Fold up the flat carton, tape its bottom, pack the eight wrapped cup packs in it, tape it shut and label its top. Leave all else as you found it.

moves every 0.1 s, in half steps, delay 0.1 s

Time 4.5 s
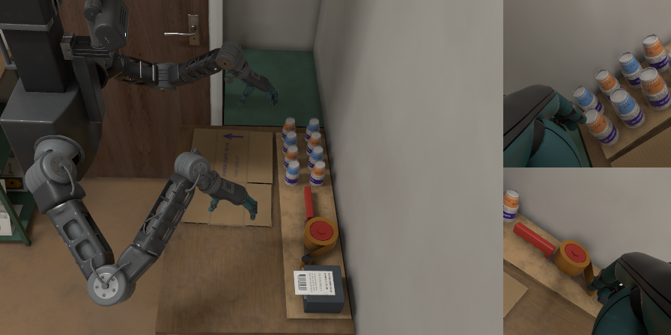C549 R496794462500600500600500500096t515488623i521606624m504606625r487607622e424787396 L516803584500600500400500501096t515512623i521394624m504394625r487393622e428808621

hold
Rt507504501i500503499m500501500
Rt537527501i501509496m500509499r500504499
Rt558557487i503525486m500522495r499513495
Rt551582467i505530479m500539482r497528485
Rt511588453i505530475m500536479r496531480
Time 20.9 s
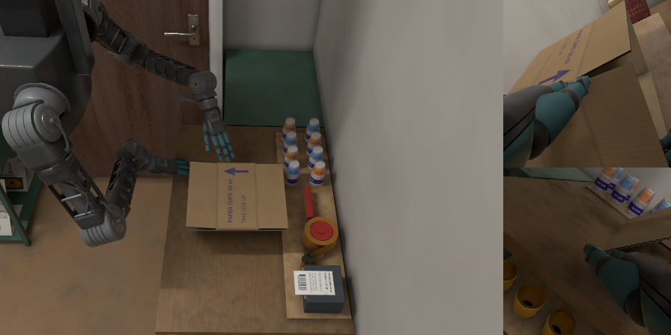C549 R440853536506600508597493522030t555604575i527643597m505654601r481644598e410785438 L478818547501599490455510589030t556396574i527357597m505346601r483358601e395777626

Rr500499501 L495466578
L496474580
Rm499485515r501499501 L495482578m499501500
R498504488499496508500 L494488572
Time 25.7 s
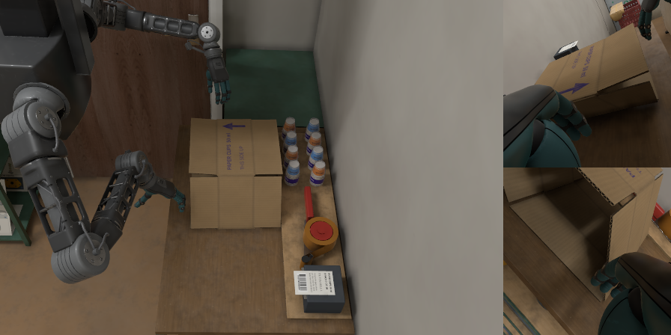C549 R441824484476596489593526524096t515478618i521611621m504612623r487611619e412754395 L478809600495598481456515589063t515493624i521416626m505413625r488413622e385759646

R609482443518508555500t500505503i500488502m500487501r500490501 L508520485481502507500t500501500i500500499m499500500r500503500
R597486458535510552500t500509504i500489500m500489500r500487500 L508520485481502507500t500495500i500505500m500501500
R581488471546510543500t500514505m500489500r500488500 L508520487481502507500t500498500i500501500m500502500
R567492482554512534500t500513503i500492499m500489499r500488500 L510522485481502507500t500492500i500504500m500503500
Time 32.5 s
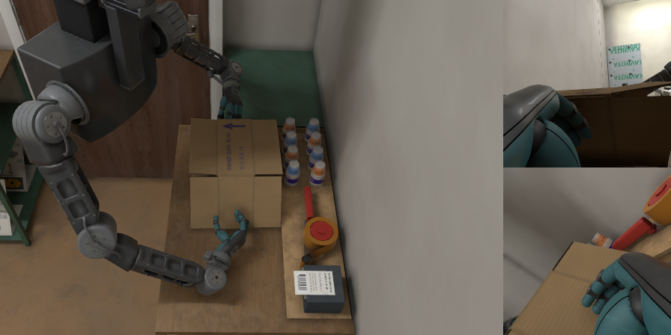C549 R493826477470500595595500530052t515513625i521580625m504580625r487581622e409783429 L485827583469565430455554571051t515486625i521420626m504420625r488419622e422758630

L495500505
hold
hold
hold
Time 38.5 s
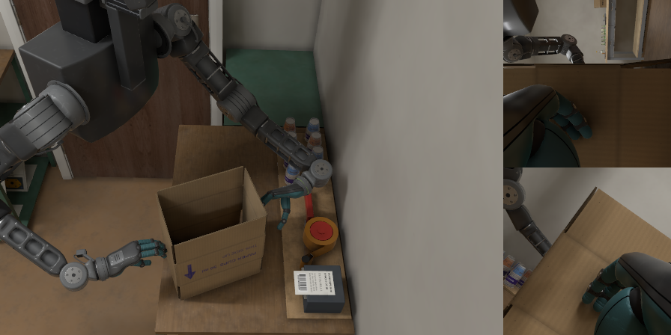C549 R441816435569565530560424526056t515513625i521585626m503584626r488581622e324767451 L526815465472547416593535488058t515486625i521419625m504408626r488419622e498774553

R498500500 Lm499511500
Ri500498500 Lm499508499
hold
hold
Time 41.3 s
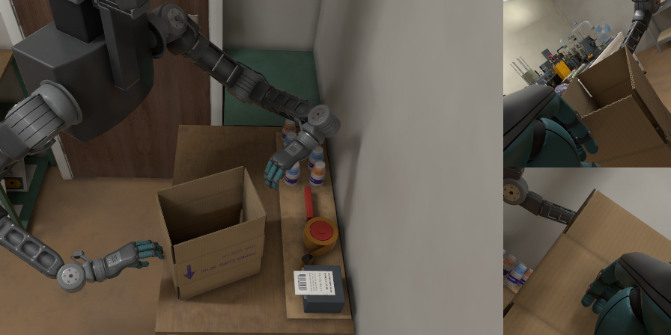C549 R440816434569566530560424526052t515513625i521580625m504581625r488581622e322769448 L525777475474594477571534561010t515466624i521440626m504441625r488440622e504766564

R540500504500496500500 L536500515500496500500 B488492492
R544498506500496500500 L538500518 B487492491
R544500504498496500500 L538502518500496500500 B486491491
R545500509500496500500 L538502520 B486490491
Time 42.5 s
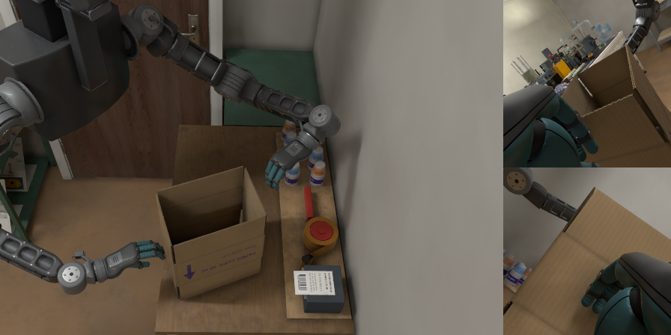C549 R441816434569566530560425526052t515513625i521580625m504581625r488581622e315780442 L526777474474594478571534562010t515466624i521440626m504441625r488440622e494758557

R533500507 L530500515500496500500 B490492493
R532500505500498500500 L529500512 B491493493
R529500508500498500500 L526500514500498500500 B492494494
R523500505 L521500511 B492494495
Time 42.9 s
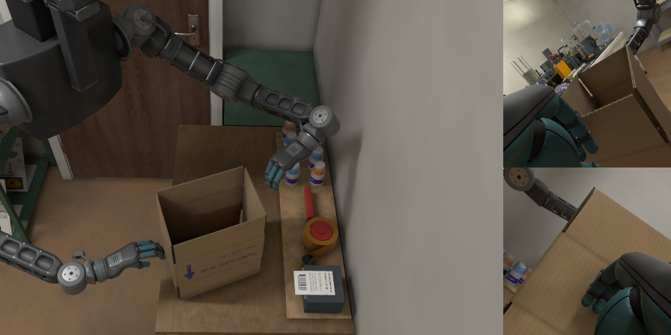C549 R441816434569566530560424526052t515513625i521580625m504581625r488581622e314782441 L525777474474594478571534562010t515466624i521440626m504441625r488440622e491755554

R520500503500498500500 L517502509500498500500 B494495496
R516500502 L513500508 B496496497
R512498502 B497498498
L506498503
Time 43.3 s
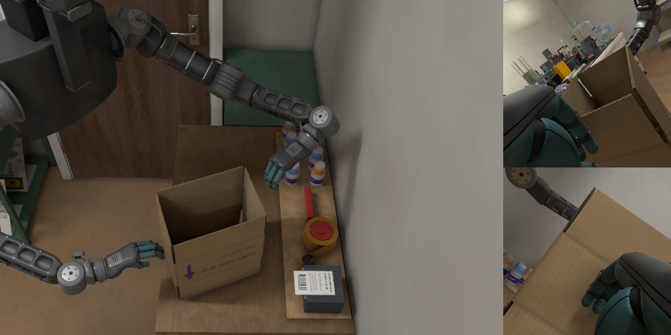C549 R441816434569566530560425526052t515513625i521580625m504581625r488581622e313784440 L525777474474594477571534562010t515466624i521440626m504441625r488440622e489753552

hold
R500500498
hold
hold
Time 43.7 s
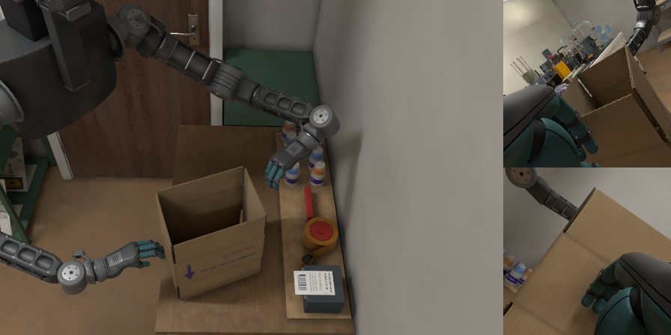C549 R441816434569566530560424526052t515513625i521580625m504581625r488581622e313784440 L525777474474594477571534562010t515466624i521440626m504441625r488440622e489753552

hold
hold
hold
R500498500 L500498500
Re497508495 Le502508500
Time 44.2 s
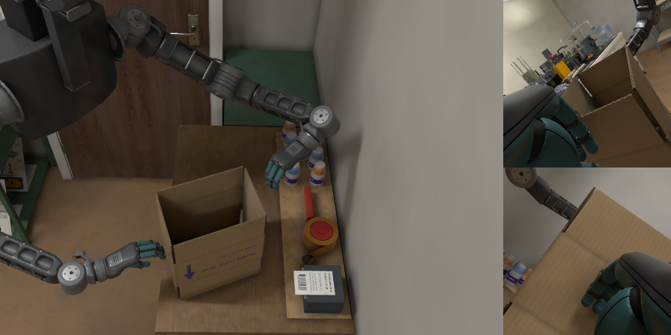C549 R441816434569566530560424526052t515513625i521580625m504581625r488581622e313784440 L525777474474594478571534562010t515466624i521440626m504441625r488440622e489753552

Re493516491 Le504514501
Re492522489 Le504522501
Re490522486 Le504522499
Re490526484 Le506526499
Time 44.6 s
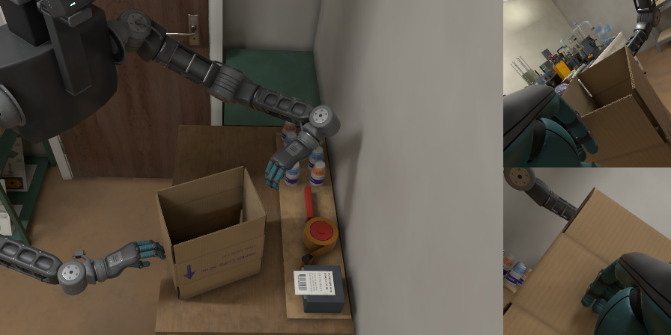C549 R441816434569566530560425526052t515513625i521580625m504581625r488581622e312786439 L525777475474594478571534562010t515466624i521440626m504441625r488440622e490755552

Re488530482 Le506528499
Re489530480 Le507530497
Re491530480 Le507528497
Re491530480 Le507528497
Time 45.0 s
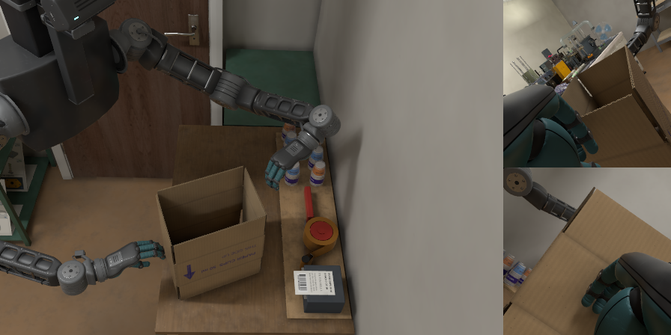C549 R441816434569566530560425526052t515513625i521580625m504581625r488581622e310792435 L525777475474594478571534562010t515466624i521440626m504441625r488440622e491761552

R500500498e493530481 Le507526495
Re493526481 Le507524495
Re494522483 Le505520495
Re496518487 Le505516497
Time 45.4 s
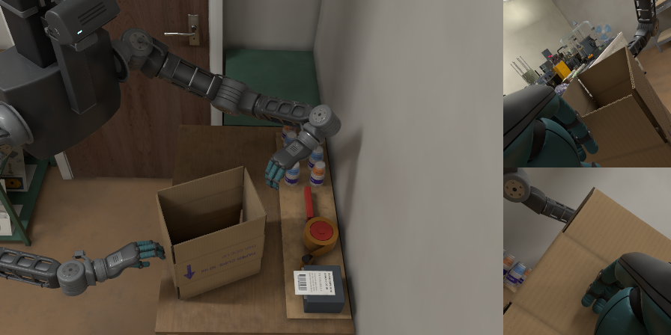C549 R441816434569566530560425526052t515513625i521580625m504581625r488581622e308798432 L525776475474594478571534562010t515466624i521440626m504441625r488440622e492766551

R502502500e497514490 L500502500e502512498
Re499510494 Le502508498
hold
hold
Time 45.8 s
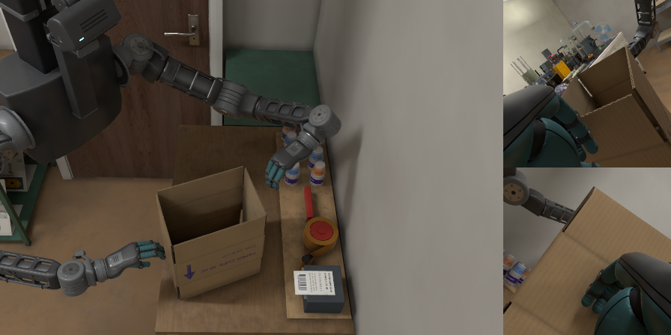C549 R441816434569566530560424526052t515513625i521580625m504581625r488581622e307801429 L525777475474594478571534562010t515466624i521440626m504441625r488440622e493769550

hold
hold
R475488490491500521500t500493500i500508500m500507500r500507500e478460458
R452472481482500542500t500481500i500520500m500519500r500519500e459408405
R441444473474502551500t500473497i500529496m500529498r500528497e462366373
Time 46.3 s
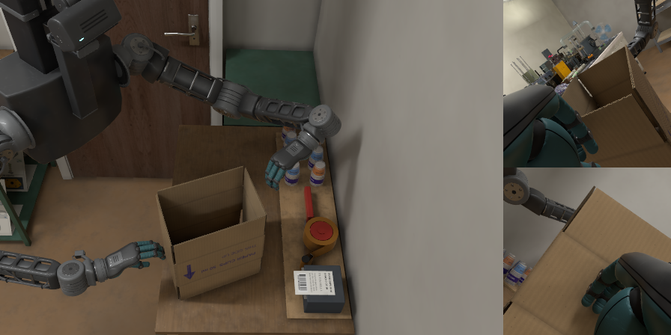C549 R440816434566569529564428527054t515512625i521582626m504582625r488583622e306798427 L526777475474594478571534562010t515466624i521440626m504441625r488440622e493769550

R445424474476502551500t500470492i500532488m500531491r500535488e479360384
R452404483481502546500t501471486i500530482m500531484r500529485
R458392484484502542500t499477485r500518488
R462386486484502538500t499486488i500511491m500513490r500508493
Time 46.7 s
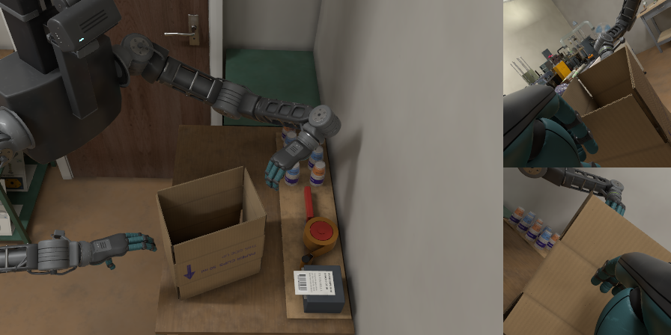C549 R427802429538591516584459536096t515478618i521619616m504618618r487620613e300772404 L525777475474594478571534562010t515466624i521440626m504441625r488440622e493769550

R466392487487500532500t500495494r500505496
R477432493493500521500t501498497
R490474499
R498500502500500502500
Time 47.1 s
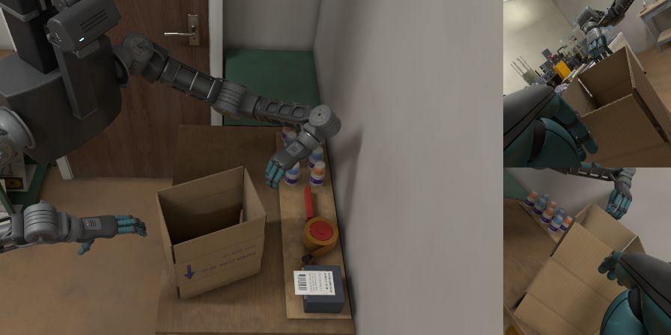C549 R419783426517598507591482538096t515464607i521629607m504631608r487630605e304757395 L525777474474594478571534562010t515466624i521440626m504441625r488440622e493769550

hold
hold
hold
hold
R502500500
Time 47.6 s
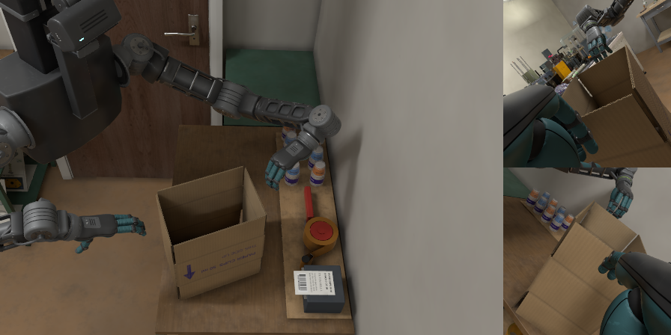C549 R419783426516599506591483538096t515464606i521630607m504631608r487631605e304757395 L525777475474594478571534562010t515466624i521440626m504441625r488440622e493769550

hold
R502500500
hold
hold
R526504516 L473504492e497510520
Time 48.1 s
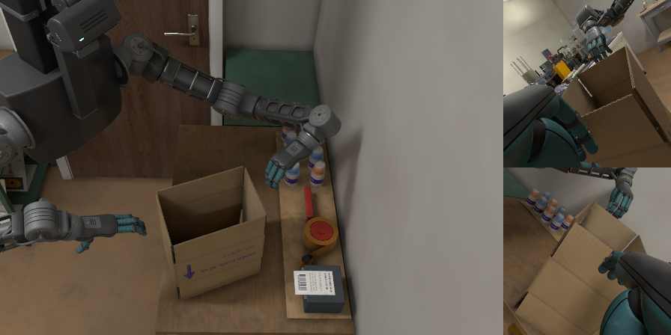C549 R419783426516599506591483538096t515464606i521630607m504631608r487631605e304758395 L525777475474594478571534562010t515466624i521440626m504441625r488440622e493769550

R552510530 L448508484e491524531
R560512535 L444514482e488528525
R547512525 L454512483
R544508520 L453508479
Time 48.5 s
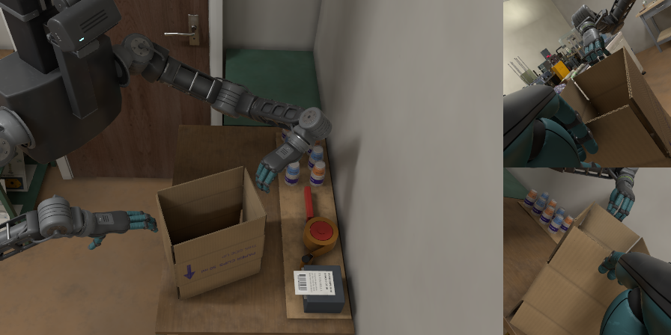C549 R427784431516599507591483539096t515464606i521630607m504631608r487631605e316769394 L518778472475594478571534562010t515466624i521440626m504441625r488440622e492773554

R551504524 L447506476
R557510526r500501499 L443510474
R557518526 L441518473
R553532524 L445532476i500495501m500497501
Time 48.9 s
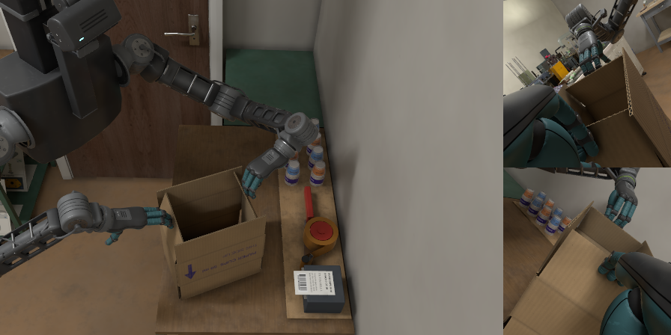C549 R437786435516599506591483538096t515464606i521628608m504629609r487630606e330777395 L508780468475594478571534562007t515466624i521444624m504443625r488440622e489778555

R547542521i500502499m500504499 L451542479i501492502
R538550518 L460552482i501490503m500499500
R526556514m500506498 L468556487i501489503
R517556509 L479556491
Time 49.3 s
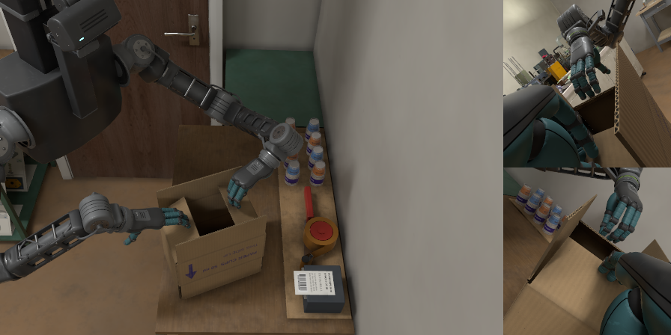C549 R447793439517598507591482538096t515464606i521630607m504629609r487631604e339783397 L498787464474594478571534562009t515466625i521444624m504440625r488440622e486783556

R507544505i500499500 L488546496i500501500
R496496497 L506494503
R491444495i500499501m500499501 L521436509i499504499
R495410491m500498501 L536400513t500503500
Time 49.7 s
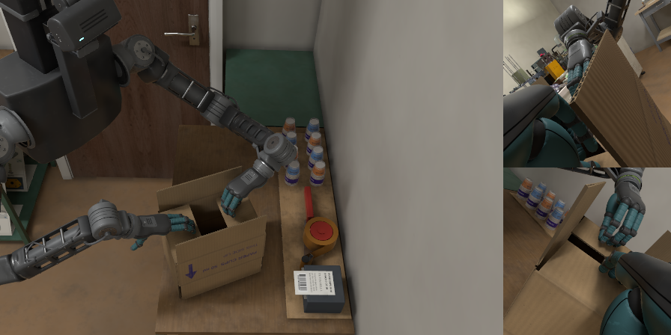C549 R449800440516598507591482538096t515464606i521630606m504634606r487631604e339786399 L495793463474594478571534561008t515463624i521439626m504440625r488440622e483786557

R505408493m500497502 L544400518t500504501i500501500
R519412497500500502500m500498501 L556416530t500501500
R532420503499500504500m500498501 L570436545
R549432507499500506500m500499500 L581460556e531446521
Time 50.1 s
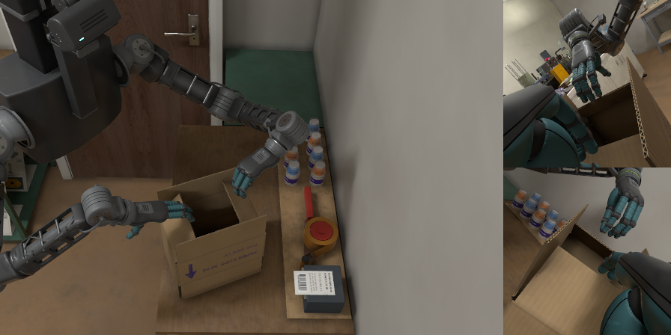C549 R449782439516599506591483538096t515464606i521630607m504631608r487631604e347781395 L504774467474594477571534562011t515467624i521440626m504440625r488440622e490777554

R565448513497500508500 L579478566e528446541
R578470521497500510500 L552492584e518460571
R587488525494500511500 L516498599e501486591
R591498527494500511500 L484504607e487504605
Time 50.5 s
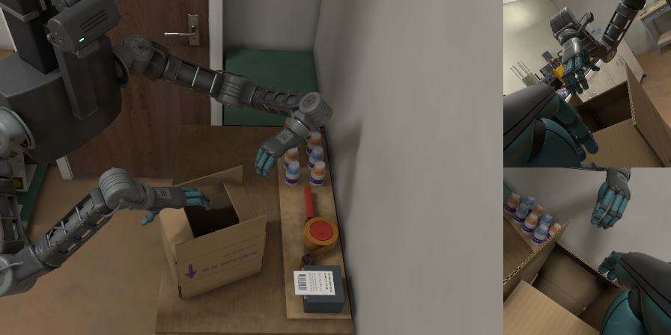C549 R462771441511599505592488539096t515464606i521629607m504630608r487631604e367775396 L519768480474594477571534562010t515466624i521440626m504440625r488440622e495767562

R589502527494500511500 L465504602502498498500e477512606
R576518521497500510500 L447500575513486496500e471506603
R559542515497500506500 L427498542525472494500e472492595
R537564507497500504500 L414496506535460493500
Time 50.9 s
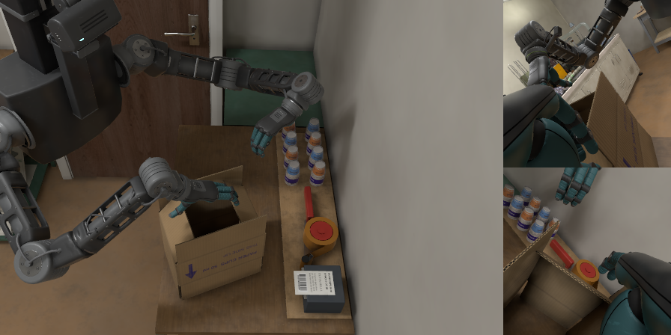C549 R479772446502600501592498539096t515464606i521629607m504630608r487631604e386769402 L513769500477595479569531565010t515466624i521440626m504440625r488440622e491768583

R524576503498500502500 L410496481542452492500
R512582502 L410494467544448490500
R504584499 L408492464544448490500
R500582498 L408494464544446490500
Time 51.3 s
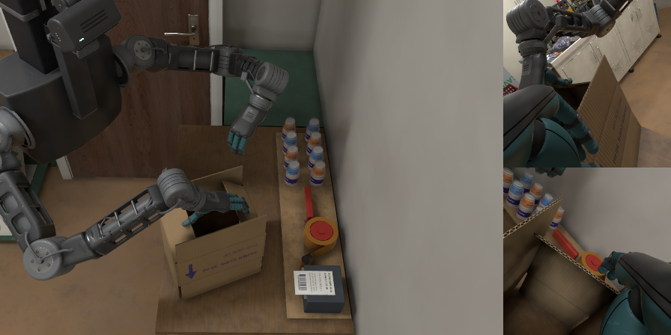C549 R485786447500600500592500539096t515463606i521629607m504630608r487631604e387774406 L496768499487599501545505589010t515466624i521440626m504440625r488440622e489763593

R498574498 L416494468540450490500
R498550498t499501501 L446496480525466494500
R496528499 L479498493
R496514499500500502500m500498502
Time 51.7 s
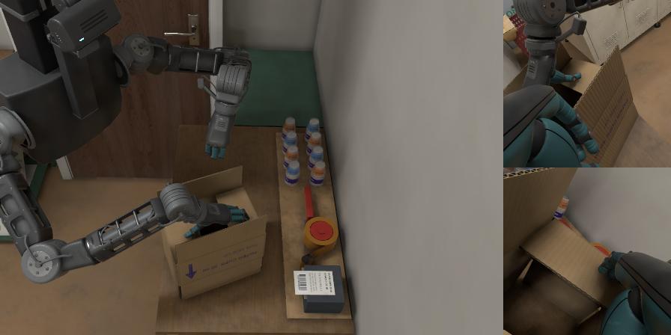C549 R486798447501600500592499539096t516463606i521630607m504632607r487631604e384779407 L480767494491597523514478597010t515466624i521440626m504440625r488440622e494760584

Rm500498502
hold
Rm500497503
L500502498
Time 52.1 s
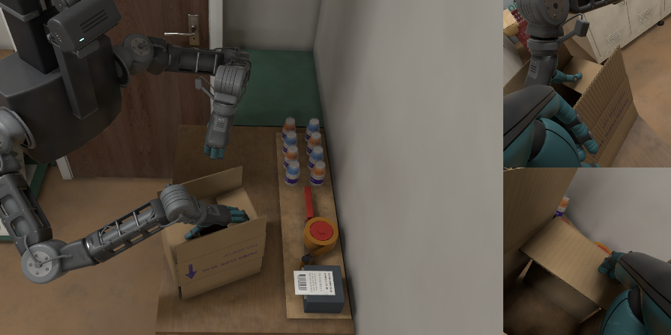C549 R486799447501600500592499539096t515463606i521630607m504632607r487631604e383779407 L480767494490597524513478597010t515466624i521440626m504440625r488440622e494760584

L504512484
Rt499501501m500496503 L509522469500498500500
L514530460
L518534456500498500500
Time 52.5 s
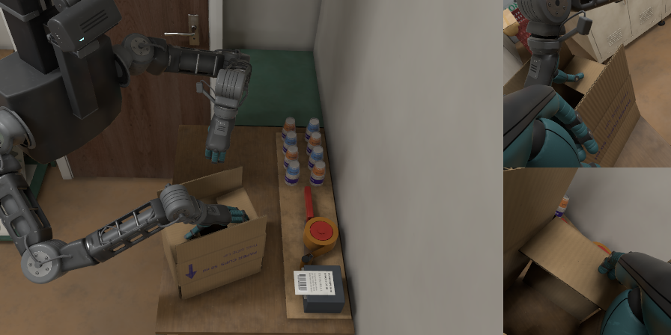C549 R486799447501600500592499539096t515463606i521630607m504632607r487631604e383779407 L481769491490597524513478597010t515466624i521440626m504440625r488440622e495761581

L521540455
L521544451
Rm501495503 L521546451
L521548455r499496501
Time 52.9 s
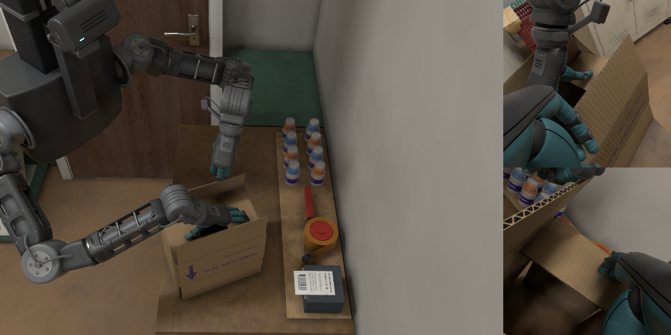C549 R486799446501600500592499539096t514464606i521630607m503632608r487631604e383779407 L485776482490597523512478597010t515466624i521440626m504440625r488443621e495764574

Rm502495503 L516548460496500499500r499496501
Rt501501501 L513548468490500497500r499496501
Rm502494503 L509546479485500494500r498494501
L506544489481500491500r498493502
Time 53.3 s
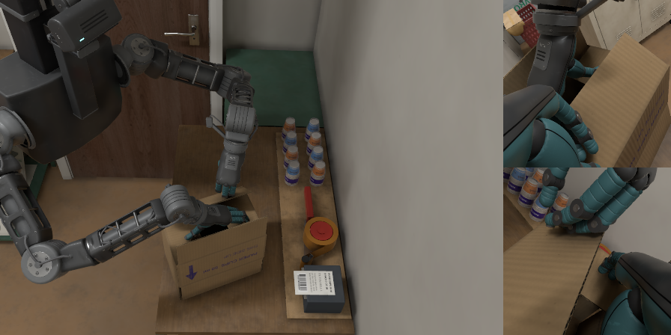C549 R486799446501600500592499539096t514464606i521630607m503631608r487631604e383779407 L489784473491598520512481598010t515466624i521440626m504441625r488443621e494768570

Rt502501501m503494503 L503540496479500489500
R494502501 L500538500479500489500m500498502r499493502
R494464499 L499528504m500497502r500494502
R495420495500498502500 Lr501499500
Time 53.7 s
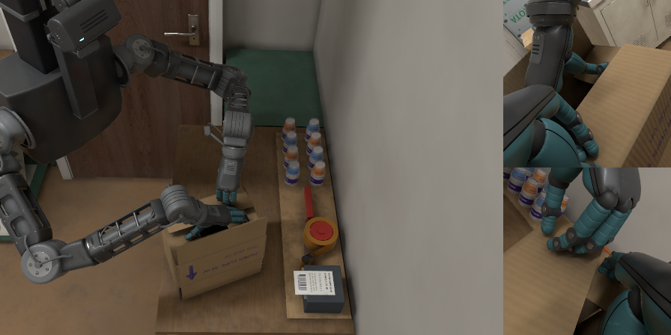C549 R486799446501600500592499539096t514464606i521630607m504630608r487631604e383779407 L490791470498600505511495599008t515466624i521443625m504442624r486438622e491772577

R494392485497494504500m501498502 Li500497500r501503500
R490386472497488508500t500499500m499503499 Li499496501r501504499
R482394459494482513500m498504498 Lm500497502
R477400450492478515500 Lm500497502
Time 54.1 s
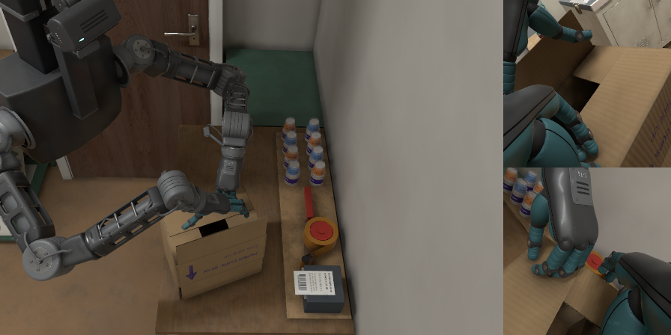C549 R484780443498600498590503543096t516464607i521630607m506627611r487631604e388770405 L490792471499600503511497599008t515466624i521442625m504441625r487438622e491773578

R474404444489476517500t500500499m499502498 Lm500496502
R475412448491478517500 Li500496502
R483442465494486511500 Lt499501501i500495502m499496502
hold
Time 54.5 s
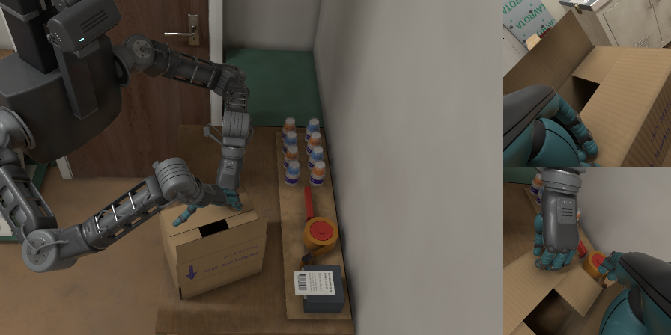C549 R479761432488599491582515556096t516464606i521630607m504630608r487631604e393756402 L490792471499600503511497599009t515466624i520442625m504442625r488439622e491773578

R498500500 Li501495501m499496502
Li501495501
Lt500500499i501495501
Rt516509507i501503498m500502501 Li501495501
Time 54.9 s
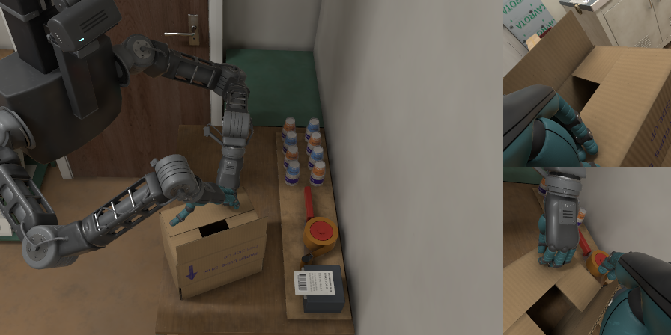C549 R478758431486598490580517558096t516464606i521630607m504630608r487631604e394753402 L490792471499600503511497599010t515466625i521441625m504441625r488440622e491773578

Rt548539510i503506496m500508501r499503499
Rt565573498i504509494m500513500r498506498 Lm500496502
Rt550599475i504510492m500517496r496511495
Rt504601460i503506495m500513495r496510495
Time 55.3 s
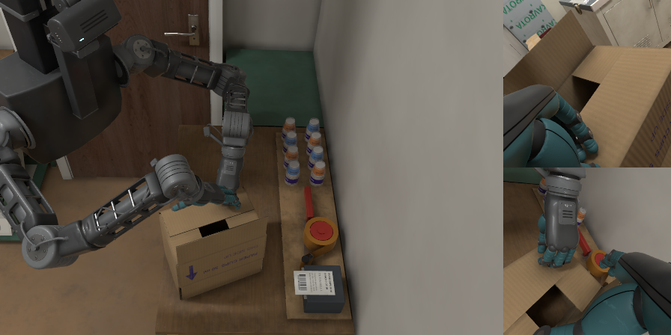C549 R478758431486598490580517558096t574513613i524637602m504642608r486636603e394754402 L490792471499600503511497599010t515466624i521441625m504441625r488439622e491773578

Rt474574467i502504497
Rt471538483i501502498r499502498
Rt487512494m501502498 Li500495502
R501500494500498502500t492504500
